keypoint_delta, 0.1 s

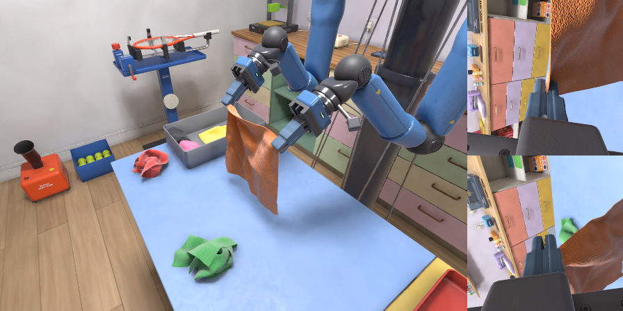R -27 326 667, -62 59 -52, 45 81 37, 2. L 93 337 465, -72 58 -38, 51 81 28, 2. Base. Camera 607, -2 62 79, 100 3 0

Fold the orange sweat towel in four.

R500500500498496498502503502 L500500500498496499503503501 B500500500
